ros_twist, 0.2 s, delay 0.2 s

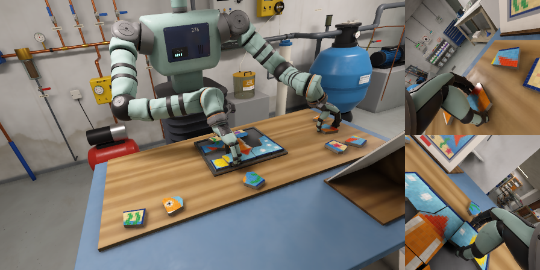R 491 -9 38, 4 4 -100, 100 1 4, 48, tips 13 6 105, 18 67 106, 4 67 105. L 466 404 26, 0 -1 -100, -12 -99 0, 50, tips 13 -6 104, 18 -71 105, 3 -68 106. Base. Camera 999 -242 434, -85 24 -48, 33 94 -10

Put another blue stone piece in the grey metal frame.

right_twist: {linear: {x: 0.001, y: 0.001, z: -0.006}, angular: {x: -0.01, y: -0.06, z: 0.00}}
right_gripper: {position: 0.033}
right_thumb: {thumb_x: 0.000, thumb_y: 0.000, thumb_z: 0.000}
right_index: {index_x: 0.000, index_y: 0.000, index_z: 0.000}
right_middle: {middle_x: 0.000, middle_y: 0.000, middle_z: 0.000}
left_twist: {linear: {x: 0.000, y: 0.000, z: 0.000}, angular: {x: 0.00, y: 0.00, z: 0.00}}
left_gripper: {position: 0.035}
left_thumb: {thumb_x: 0.001, thumb_y: -0.013, thumb_z: 0.000}
left_index: {index_x: 0.000, index_y: 0.007, index_z: 0.000}
left_middle: {middle_x: 0.000, middle_y: 0.006, middle_z: -0.002}
cmd_vel: {linear: {x: 0.000, y: 0.000}, angular: {z: 0.00}}
